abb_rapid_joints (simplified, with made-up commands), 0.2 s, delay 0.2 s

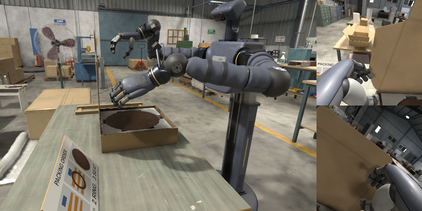R joints 90 21 -63 95 34 -90 62, 654 -46 377, 42 4 -91, 91 -4 42, 39, tips 16 22 124, 21 75 125, 4 75 125, -12 76 122, -28 77 109. L joints 76 58 -69 82 87 -41 49, 696 285 246, 23 -67 -71, -96 -26 -7, 38, tips 15 -20 124, 21 -72 125, 4 -74 125, -13 -74 122, -28 -76 110. Torso joints 680. Base. Camera 804 960 428, -32 -90 -30, -94 33 3
T_ROB_R: MoveAbsJ [89.7,20.9,-62.9,95.2,34.1,-90.0,62.4], v10, fine, tool0;
T_ROB_R: g_MoveTo 38.7;
T_ROB_R: Set_thumb [15.6,21.7,124.1];
T_ROB_R: Set_index [21.1,75.4,125.2];
T_ROB_R: Set_middle [3.8,75.4,125.3];
T_ROB_R: Set_ring [-12.2,75.5,121.6];
T_ROB_R: Set_little [-28.0,77.5,109.3];
T_ROB_L: MoveAbsJ [76.5,58.0,-68.5,82.0,87.1,-40.5,48.9], v10, fine, tool0;
T_ROB_L: g_MoveTo 38.3;
T_ROB_L: Set_thumb [15.1,-19.7,124.3];
T_ROB_L: Set_index [21.0,-72.4,125.3];
T_ROB_L: Set_middle [4.4,-73.7,125.1];
T_ROB_L: Set_ring [-12.7,-74.5,121.7];
T_ROB_L: Set_little [-27.8,-76.0,109.5];
Set_torso [679.7];
Set_base [0.0,0.0,0.0];

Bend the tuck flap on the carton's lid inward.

T_ROB_R: MoveAbsJ [97.6,14.7,-64.5,82.3,28.9,-83.3,58.3], v300, fine, tool0;
T_ROB_R: g_MoveTo 39.6;
T_ROB_R: Set_thumb [14.7,19.6,124.0];
T_ROB_R: Set_index [21.0,74.0,125.2];
T_ROB_R: Set_middle [3.8,73.7,125.3];
T_ROB_R: Set_ring [-12.2,75.2,121.6];
T_ROB_R: Set_little [-28.0,77.3,109.3];
T_ROB_L: MoveAbsJ [75.5,54.8,-63.5,72.5,96.1,-36.3,47.5], v200, fine, tool0;
T_ROB_L: g_MoveTo 38.7;
T_ROB_L: Set_thumb [15.3,-19.8,124.4];
T_ROB_L: Set_index [21.0,-72.5,125.3];
T_ROB_L: Set_middle [3.8,-73.7,125.3];
T_ROB_L: Set_ring [-12.7,-74.2,121.7];
Set_base [0.1,0.0,0.0];
